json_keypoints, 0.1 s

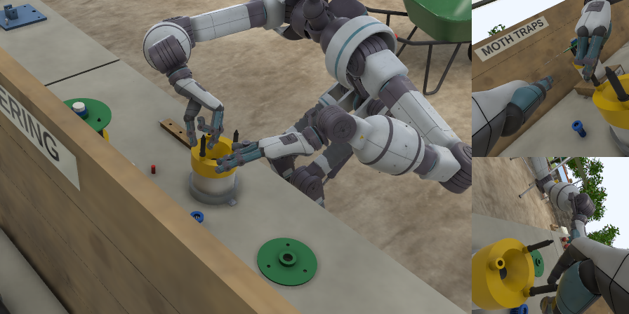R 763 319 207, 33 46 -83, -67 73 14, 11, tips 21 36 153, 23 81 155, 9 54 87. L 694 485 178, 41 -6 -91, -90 14 -41, 34, tips 72 -128 92, 37 -174 123, 6 -190 126. Camera 1360 1361 1159, -43 -63 -64, -86 51 8
{"right": {"points": [724.1, 264.4, 306.2, 773.9, 308.0, 204.9, 752.9, 330.9, 209.3], "thumb": [21.2, 35.6, 152.8], "index": [23.4, 81.2, 154.8], "middle": [8.9, 53.7, 87.3]}, "left": {"points": [644.7, 493.1, 287.5, 669.4, 489.1, 167.1, 717.8, 481.6, 189.3], "thumb": [72.2, -127.9, 91.6], "index": [37.2, -174.4, 123.4], "middle": [6.4, -189.8, 125.8]}}

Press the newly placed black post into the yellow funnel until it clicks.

{"right": {"points": [724.1, 264.4, 308.2, 774.8, 307.1, 206.7, 752.1, 331.9, 211.5], "thumb": [21.2, 33.6, 152.8], "index": [22.4, 82.2, 154.8], "middle": [8.9, 54.7, 92.3]}, "left": {"points": [644.6, 493.3, 287.5, 669.2, 489.2, 167.0, 717.8, 481.7, 189.3], "thumb": [72.1, -127.9, 91.6], "index": [38.0, -177.2, 119.8], "middle": [6.1, -189.4, 126.0]}}
